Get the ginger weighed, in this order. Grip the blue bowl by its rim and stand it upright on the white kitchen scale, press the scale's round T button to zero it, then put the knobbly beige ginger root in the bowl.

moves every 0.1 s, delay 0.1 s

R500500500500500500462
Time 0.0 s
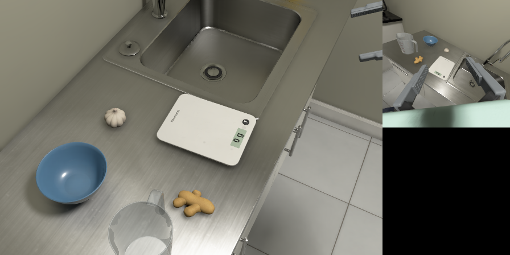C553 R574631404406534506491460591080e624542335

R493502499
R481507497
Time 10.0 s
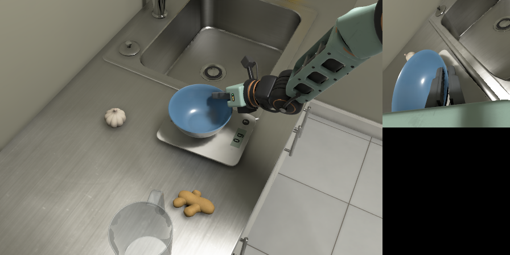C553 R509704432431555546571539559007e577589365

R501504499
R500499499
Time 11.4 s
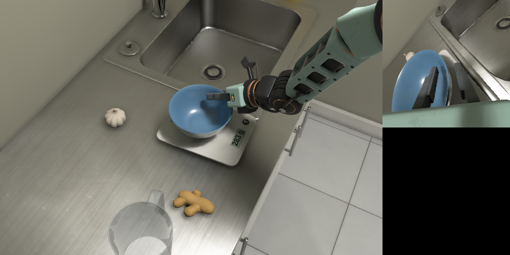C553 R509704432431555546571539559031e577589365

hold
hold
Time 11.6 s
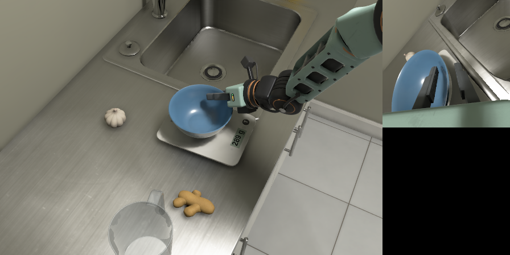C553 R509704432431555546571539559031e577589365

hold
R501500499
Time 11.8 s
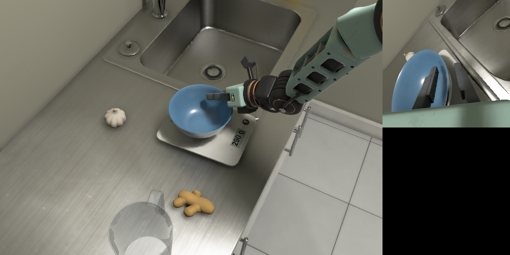C553 R509704432431555546571539559031e577589365

hold
hold
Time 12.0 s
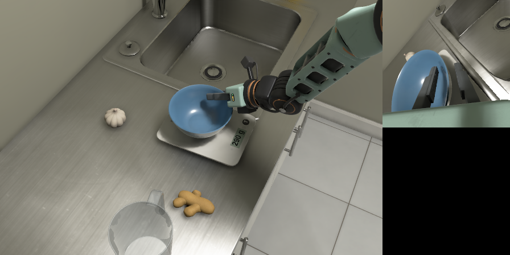C553 R510704432431555546571539559031e577589365

R501500500
hold
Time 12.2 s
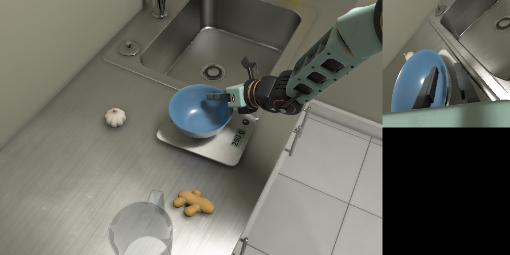C553 R510705432431555546571539559031e577589365

R501499499
R500499499
